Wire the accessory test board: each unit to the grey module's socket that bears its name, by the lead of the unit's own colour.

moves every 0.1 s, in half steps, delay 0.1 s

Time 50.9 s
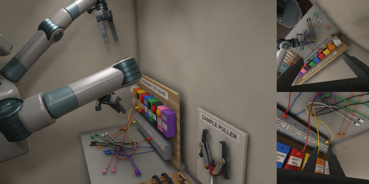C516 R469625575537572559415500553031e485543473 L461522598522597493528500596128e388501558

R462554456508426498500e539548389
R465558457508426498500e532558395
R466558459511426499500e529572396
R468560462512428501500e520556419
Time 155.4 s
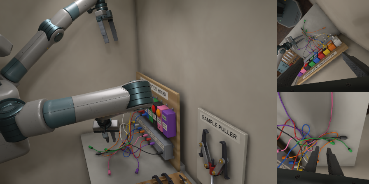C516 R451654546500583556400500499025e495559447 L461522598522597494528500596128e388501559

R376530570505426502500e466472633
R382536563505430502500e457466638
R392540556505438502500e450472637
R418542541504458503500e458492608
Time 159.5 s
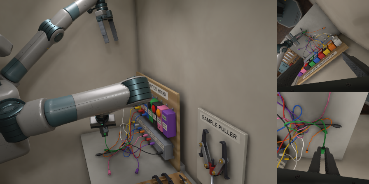C516 R449646552497580560400500496012e495557447 L461522598522597493528500596128e388501558

R626466453502574499500e504500440
R631472448502572499500
R632478446503572496500
R632484443506570495500
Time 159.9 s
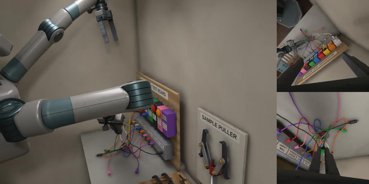C516 R468641545519580557405499532012e495557439 L461522598522597494528500596128e388501559

R628488443511570490500
R621494442515568486500e504534471
R612502442516566483500e504538487
R591522441510562488500e504538503 Le503506510
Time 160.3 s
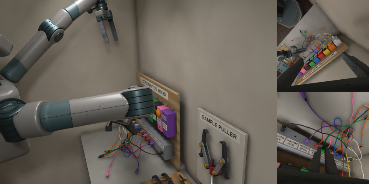C516 R490639536543576549426499567012e495561431 L461522598522597494528500596128e388501559

R568542439501558497500
R543566438492554511500
R527580442488548521500
R520570459490536521500
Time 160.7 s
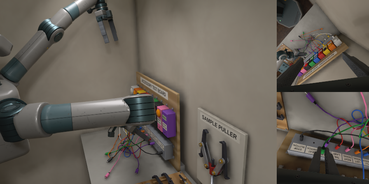C516 R504647524560575530456499590012e496568432 L461522598522597494528500596128e388501559

R517550476493522517500
R513524489
R505508497
hold
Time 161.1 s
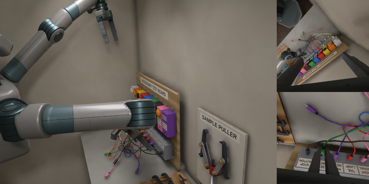C516 R508656520556581519469499595012e496571433 L462522598522597494528500596128e388501558

hold
hold
hold
hold
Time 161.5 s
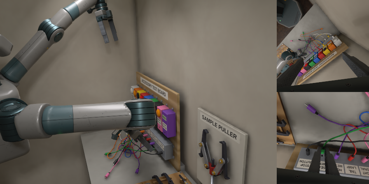C516 R508656520555581519469499595012e496571433 L461522598522597494528500596128e388501559

hold
hold
R496496502
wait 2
R504496504
R511496508
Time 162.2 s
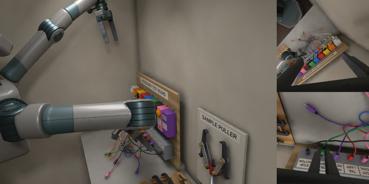C516 R508656521555581519468499595012e496571433 L461522598522597494528500596128e388501559

R516496510
R520498508
R521498507
R521498507
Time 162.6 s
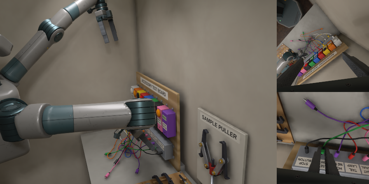C516 R511656522555581519468499595012e496571433 L461522598522597494528500596128e388501559

R521496507
R525496510
R523496511
R520496508502500495500
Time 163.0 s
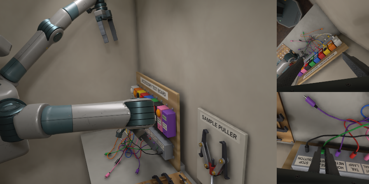C516 R513656522554582518469500595012e496570434 L461522597522597494528500596128e388501559

R512496505
R504498503
R501496502e500496504
Re500494504
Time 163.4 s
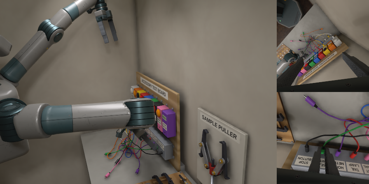C516 R513656522555582518469500595012e496570434 L461522598522597493528500596128e388502559

hold
R502496504
hold
hold
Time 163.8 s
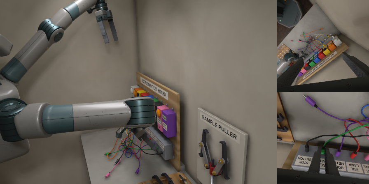C516 R513656522555582518469500595012e496569434 L461522598522597494528500596128e388501558

R509496504
R515496508
R522496509
R528496511
R529496513
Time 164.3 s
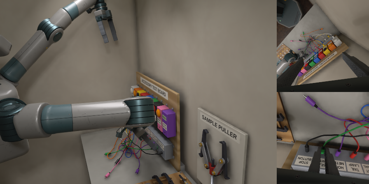C516 R513656523554582518469500595012e496569434 L461522598522597494528500596128e388501558

hold
R521496510
R518496509
R507496505
R496496502
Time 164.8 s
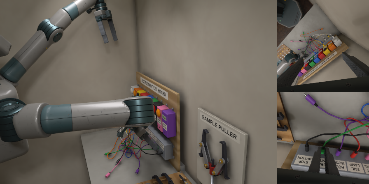C516 R514656523554583518469500595012e496569434 L461522598522597494528500596128e388501559

R494496501
R494496501
hold
hold
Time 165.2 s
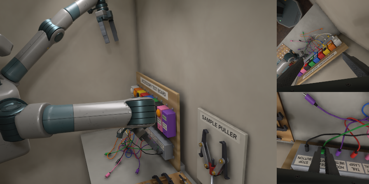C516 R514656523555581518469500595012e497570434 L462522598522597493528500596128e388501558

hold
hold
R494496501500500500510
R494496501500500500507
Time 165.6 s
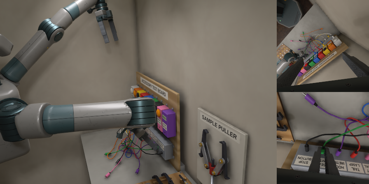C516 R514656523556581519469500595012e496570434 L462522598522597494528500596128e388501558

hold
hold
R495494498
R489488496
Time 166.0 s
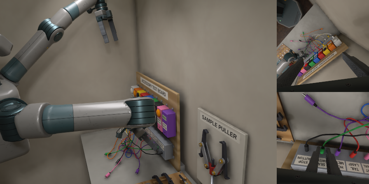C516 R513656523555581519469500595019e496570434 L461522598522597494528500596128e388501558

R476478492
R460470487
R443464484
R431462478
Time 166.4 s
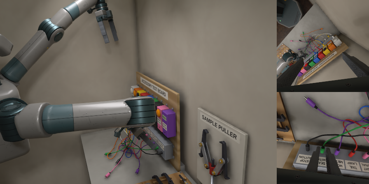C516 R509653521556581519469500595019e496568433 L462522598522597493528500596128e388501558

R424462478
R423462476
R431466478
R445472483
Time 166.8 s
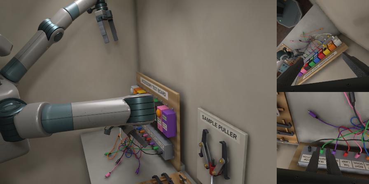C516 R497646517556581519469499595019e496565433 L461522598522597494528500596128e388501558

R463482489
R479490495
hold
hold
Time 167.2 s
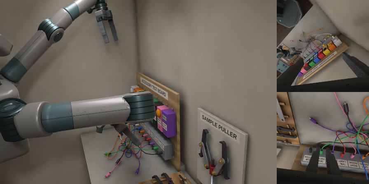C516 R492644515556581519469500595019e496564434 L461522598522597494528500596128e388501558

hold
R488498513501496497500e497498521
R478498531502492495500e501498538 Le503510514
R459500561503480492500e497504566
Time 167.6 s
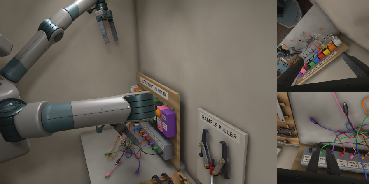C516 R490644517556580520467500594019e496564436 L462522598522597494528500596128e388502559

R442502589504470489500e498506586
R427506608505460488500
R418506619505456488500
R415506625504454491500
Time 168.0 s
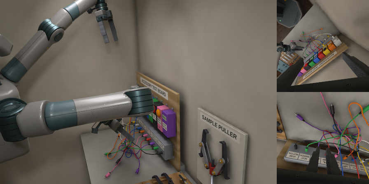C516 R480645533556576533449500586019e495565451 L461522598522597493528500596128e388501558

R414508628505452493500
R416508631506452495500
R419512630506452495503e478510582
R423514632506452495500
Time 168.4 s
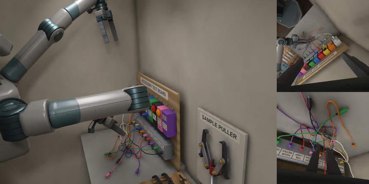C516 R468646552549574547430500572019e493567464 L461522598522597494528500596128e388501558

R427516632506454495500
R433522630505454497500
R440528622504454498500
R458536604500456500500
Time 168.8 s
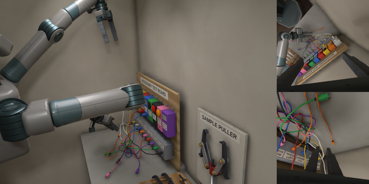C516 R455650577534571562412501548022e487570480 L461522598522597494528500596128e388501559

R479546584498458501500
R508558570499460503500
R532566560501464502500
R537560547503474501500
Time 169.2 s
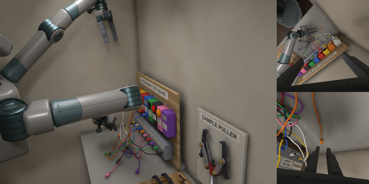C516 R453658589521572567404501529022e486573483 L461522598522597493528500596128e388501558

R529546535502484499500
R514526520502492499500
hold
hold
